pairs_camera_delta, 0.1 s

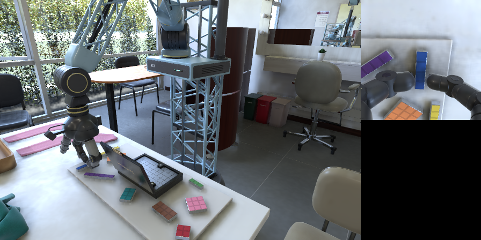R -307 143 736, 0 92 39, -73 -27 63, 15, tips 0 -20 158, 30 124 158, 0 18 160, -30 124 158. Base. Camera 438, 1 -92 -38

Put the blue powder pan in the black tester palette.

position x=+0 y=+4 z=+1 rotation rx=-0.1 ry=+0.0 rz=+0.0 grip=-5 thumb thumb_x=+0 thumb_y=+2 thumb_z=-1 index index_x=+0 index_y=-1 index_z=+0 middle middle_x=+0 middle_y=-2 middle_z=-1 ring ring_x=+0 ring_y=-1 ring_z=+0 | base forward=+0 left=+0 turn_left=+0.0
